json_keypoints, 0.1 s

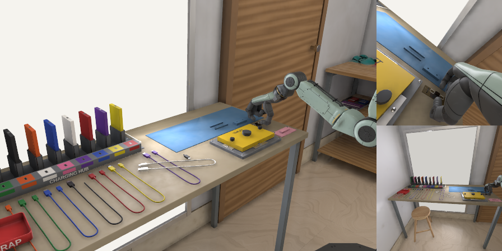R 432 -392 812, 6 -6 -100, 68 -73 8, 15, tips 23 31 128, 23 79 130, 8 53 89, -13 48 79. Base. Camera 767 991 1388, -2 -92 -39, -100 1 1
{"arm": {"points": [424.5, -385.2, 931.2, 419.8, -379.0, 810.2, 443.6, -404.9, 813.1], "thumb": [22.7, 31.5, 128.3], "index": [23.1, 79.2, 130.2], "middle": [7.7, 52.6, 89.0], "ring": [-13.4, 48.3, 79.3]}, "base": [0.0, 0.0, 0.000]}

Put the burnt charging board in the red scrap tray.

{"arm": {"points": [425.1, -384.9, 930.4, 420.6, -379.2, 809.4, 443.6, -404.0, 812.1], "thumb": [22.6, 33.1, 128.9], "index": [23.3, 79.6, 131.0], "middle": [7.7, 52.5, 89.8], "ring": [-13.4, 48.3, 80.1]}}
